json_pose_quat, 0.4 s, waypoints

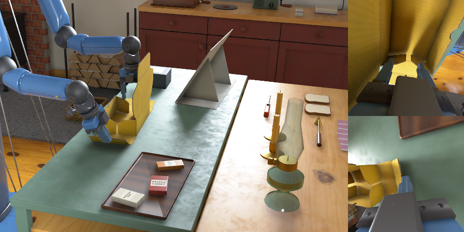R 518 -251 54, 32 33 -89, -2 -94 -35, 0. L 523 99 79, 2 0 -100, -100 -1 -2, 64. Base. Camera 999 -1734 819, -15 91 -40, 98 17 3
{"right": {"position": [0.518, -0.251, 0.054], "rotation": [0.175, -0.971, 0.038, -0.158], "gripper": 0.000}, "left": {"position": [0.523, 0.099, 0.079], "rotation": [0.008, -0.709, 0.705, -0.006], "gripper": 0.064}, "base": [0.000, 0.000, 0.000]}

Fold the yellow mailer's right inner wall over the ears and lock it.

{"right": {"position": [0.520, -0.216, 0.103], "rotation": [0.261, -0.954, 0.039, -0.145], "gripper": 0.042}, "left": {"position": [0.523, 0.100, 0.068], "rotation": [0.001, -0.708, 0.706, -0.002], "gripper": 0.065}}
